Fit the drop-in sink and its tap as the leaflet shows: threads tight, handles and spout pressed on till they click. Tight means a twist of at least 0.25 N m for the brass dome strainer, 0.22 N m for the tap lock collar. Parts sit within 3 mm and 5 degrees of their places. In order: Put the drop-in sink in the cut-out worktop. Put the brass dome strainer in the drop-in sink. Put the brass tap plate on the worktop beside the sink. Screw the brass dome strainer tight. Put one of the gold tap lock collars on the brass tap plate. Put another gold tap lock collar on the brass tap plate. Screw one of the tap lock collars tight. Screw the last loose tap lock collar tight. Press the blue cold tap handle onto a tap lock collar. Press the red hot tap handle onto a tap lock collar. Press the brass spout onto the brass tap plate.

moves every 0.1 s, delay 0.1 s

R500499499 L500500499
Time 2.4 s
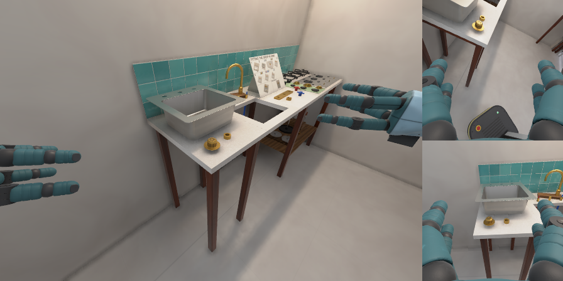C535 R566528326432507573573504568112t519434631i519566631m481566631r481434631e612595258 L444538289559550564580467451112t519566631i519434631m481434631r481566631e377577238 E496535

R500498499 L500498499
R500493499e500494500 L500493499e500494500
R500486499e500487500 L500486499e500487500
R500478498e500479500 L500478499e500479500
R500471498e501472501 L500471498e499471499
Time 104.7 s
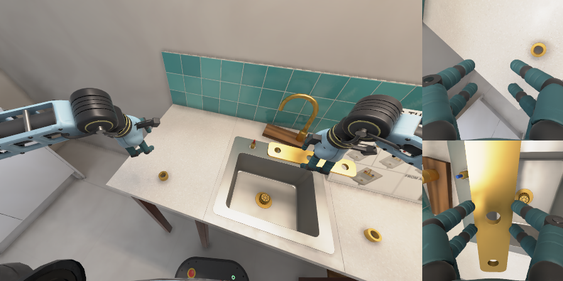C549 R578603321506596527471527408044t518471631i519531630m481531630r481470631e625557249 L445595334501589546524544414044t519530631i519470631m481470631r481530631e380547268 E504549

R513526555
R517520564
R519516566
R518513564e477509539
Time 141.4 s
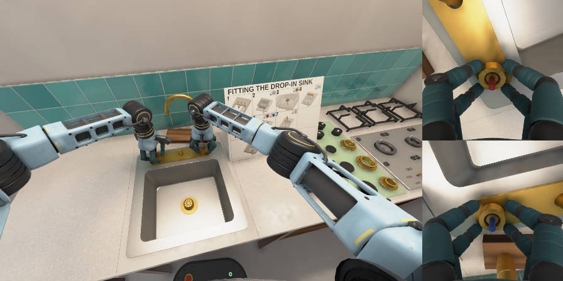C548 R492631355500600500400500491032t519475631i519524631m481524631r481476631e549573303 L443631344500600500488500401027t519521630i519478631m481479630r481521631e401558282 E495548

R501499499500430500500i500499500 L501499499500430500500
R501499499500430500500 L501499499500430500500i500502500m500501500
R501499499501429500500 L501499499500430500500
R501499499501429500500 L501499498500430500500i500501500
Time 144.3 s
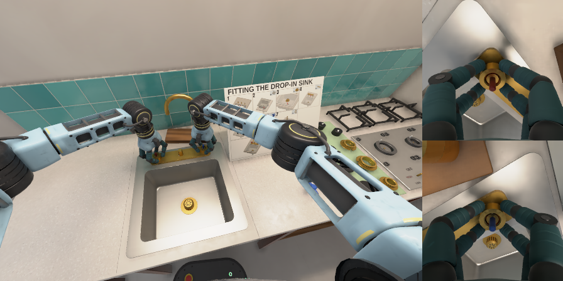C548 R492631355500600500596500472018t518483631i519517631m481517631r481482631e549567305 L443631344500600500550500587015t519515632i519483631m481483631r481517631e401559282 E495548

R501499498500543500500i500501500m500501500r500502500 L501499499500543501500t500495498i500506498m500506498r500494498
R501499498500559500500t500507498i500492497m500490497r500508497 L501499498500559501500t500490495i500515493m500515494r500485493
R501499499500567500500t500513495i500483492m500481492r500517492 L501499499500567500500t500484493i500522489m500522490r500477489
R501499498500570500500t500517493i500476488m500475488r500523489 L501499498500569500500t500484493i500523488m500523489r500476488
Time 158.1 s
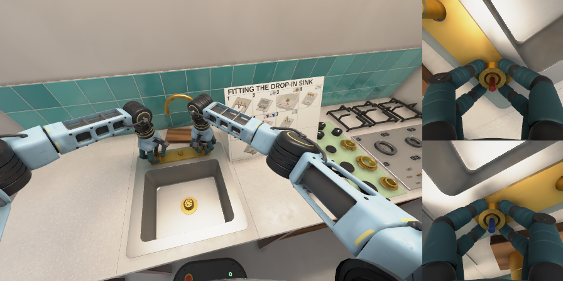C548 R492631355500600500402500521016t520484630i519517631m481517630r481482631e548573303 L443631344500600500459500409017t520515630i519482631m481483630r481517630e401558282 E495548

R501499498500431500500t499495500i500504500m500503500r500497500 L501499499500433501500t499504501i500497501m500496501r500503501
R501499498500429500500t500500501i500501500 L501499499500430500500t499500501m500500501r500500501
R501499499500428500500i500499500r500502500 L501500498501429500500
R501499499501428500500 L500500498501429500500t500499500i500501500r500499500e501500501
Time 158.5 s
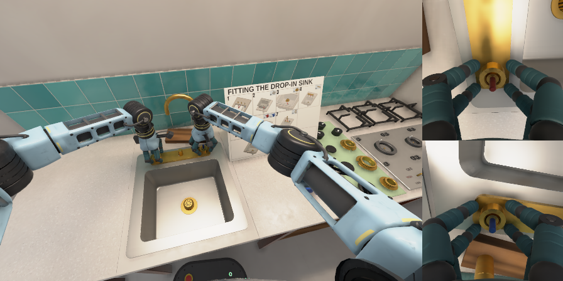C548 R492631355500600500411500453033t518475631i519524631m481524631r481475631e549571303 L443631344500600500526500403032t519524631i519476631m481476631r481524631e401559282 E495548

R501499499501427500500t500501500m500499501 L501499499500430500500
R501500498500427500500 L500499499500430500500
R502500499500427500500 L501499499500429500500
R501499499500428500500 L501499499500429500500
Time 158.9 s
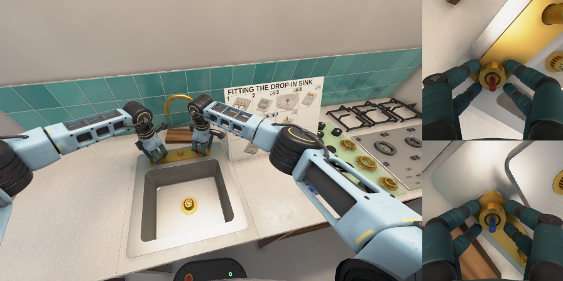C548 R492632355500600500481500402030t519477631i519523631m481523631r481477631e549569304 L443632344500600500590500457030t519523631i519477631m481477631r481523631e401559282 E495548

R501499499500428500500 L501499499500429500500
R501499498500428500500 L501499499500429500500
R501499498500428500500 L501499499500429500500
R501499498500427501500 L501499499500429500500
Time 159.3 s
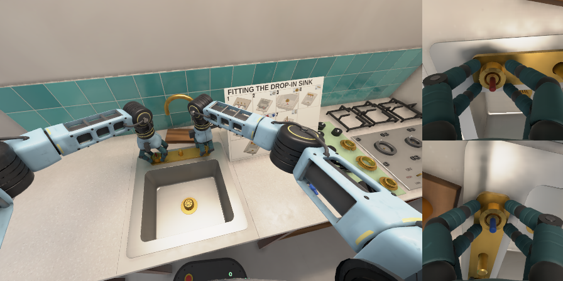C548 R492632355500600500557499418030t519477631i519523631m481523631r481477631e549568304 L443631344500600500594500533030t519523631i519477631m481477631r481523631e401560282 E495548

R501499499500431501500e499501500 L501499498500433501500e503499500
R502499499501449501500 L501499498500451501500
L501499499
L501499499500488500500
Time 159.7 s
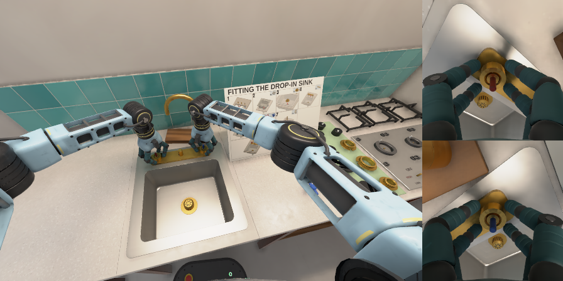C548 R492632355500600500596500472030t519477631i519523631m481523631r481477631e550568304 L443631344500600500553500585030t519523631i519477631m481477631r481523631e401560282 E495548

hold
R500499498500499500500
hold
hold
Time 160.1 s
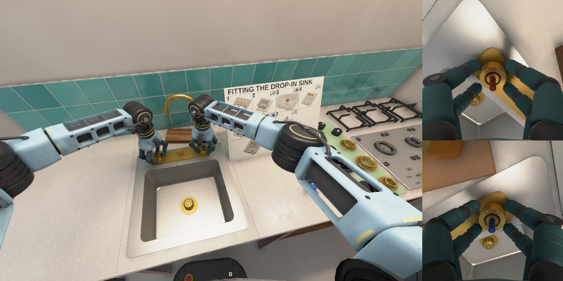C548 R492632355500600500598500478030t519477631i519523631m481523631r481477631e550568304 L443631344500600500548500588030t519523631i519477631m481477631r481523631e401560282 E495548

Rt500505500i500495500m500494500r500504500 L500500499t500494500i500506500m500505500r500495500
R501499499500499500500
R501499499500500500500t500505500m500494500r500504500 Lt500494500m500505500r500495500
Rt500505500i500495500m500494500r500504500 Lt500494500i500506500m500505500r500495500
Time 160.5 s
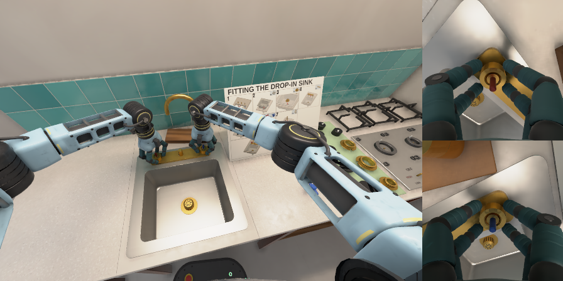C548 R492631355500600500598500479022t519481631i519519631m481519631r481480631e550568304 L443631344500600500548500588021t519518631i519481631m481481631r481520631e401560282 E495548

Rt500505500i500495500m500494500r500504500 Lt500494500i500506500m500505500r500495500
R501499499500504500500t500505500m500499499r500504500 L501500499500504500500t500499500i500506500m500505500r500495500
R501499499500520500500t500500499i500501500r500504500 L501500499500520500500t500496498i500505498m500505498r500495498
R500500499500539500500t500499499i500501500m500500499r500504500 L501500499500538500500t500490495i500515493m500515493r500485493
